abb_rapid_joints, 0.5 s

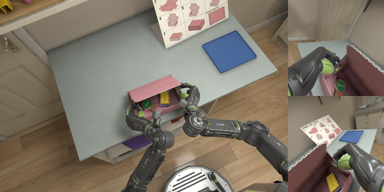R joints 38 13 -54 110 -26 -103 131, 553 -78 994, 80 25 -55, 33 -94 4, 0, tips 18 40 124, 23 54 125, 7 52 125, -10 43 55, -22 42 51. L joints 32 19 -45 115 -24 -96 127, 557 137 991, 80 -27 -54, -33 -94 -3, 0, tips 20 -41 124, 27 -55 125, 6 -51 125, -10 -43 56, -22 -42 51. Torso joints 440. Base. Camera 227 152 1867, 38 -8 -92, -40 -91 -9
T_ROB_R: MoveAbsJ [38.3,12.5,-54.1,109.6,-25.9,-102.6,131.0], vmax, fine, tool0;
T_ROB_R: g_MoveTo 0.0;
T_ROB_R: Set_thumb [17.6,40.2,124.1];
T_ROB_R: Set_index [22.8,54.2,125.3];
T_ROB_R: Set_middle [7.2,52.1,125.2];
T_ROB_R: Set_ring [-10.1,43.0,55.5];
T_ROB_R: Set_little [-21.9,42.1,50.7];
T_ROB_L: MoveAbsJ [32.0,18.9,-44.7,115.0,-23.7,-95.8,126.6], vmax, fine, tool0;
T_ROB_L: g_MoveTo 0.0;
T_ROB_L: Set_thumb [19.6,-40.5,124.2];
T_ROB_L: Set_index [26.6,-54.8,125.3];
T_ROB_L: Set_middle [5.6,-50.5,125.4];
T_ROB_L: Set_ring [-9.9,-43.3,56.0];
T_ROB_L: Set_little [-21.9,-41.9,50.8];
Set_torso [440.2];
Set_base [0.0,0.0,0.0];

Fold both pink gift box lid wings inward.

T_ROB_R: MoveAbsJ [33.7,14.6,-56.8,109.6,-29.0,-98.5,135.2], vmax, fine, tool0;
T_ROB_R: Set_thumb [18.6,75.2,105.1];
T_ROB_R: Set_index [19.7,36.1,117.1];
T_ROB_R: Set_middle [5.0,35.8,115.7];
T_ROB_R: Set_ring [-10.2,43.3,55.3];
T_ROB_R: Set_little [-21.1,41.3,51.3];
T_ROB_L: MoveAbsJ [27.4,21.6,-47.9,115.1,-27.6,-91.3,131.7], vmax, fine, tool0;
T_ROB_L: Set_thumb [11.7,-74.2,105.1];
T_ROB_L: Set_index [19.2,-34.7,115.7];
T_ROB_L: Set_middle [4.2,-34.3,114.6];
T_ROB_L: Set_ring [-10.1,-43.1,55.9];
T_ROB_L: Set_little [-21.2,-41.0,51.4];
Set_base [-0.1,0.0,0.0];
